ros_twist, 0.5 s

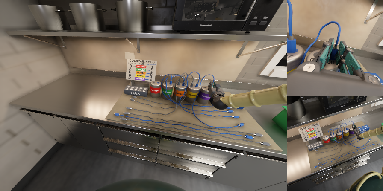R 898 -468 196, 98 -18 2, -18 -98 -1, 18. Base. Camera 135 11 603, 80 10 -59, 13 -99 0

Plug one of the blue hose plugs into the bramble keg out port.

twist: {linear: {x: 0.001, y: -0.002, z: 0.023}, angular: {x: 0.00, y: 0.00, z: 0.00}}
gripper: {position: 0.000}
cmd_vel: {linear: {x: 0.000, y: 0.000}, angular: {z: 0.000}}
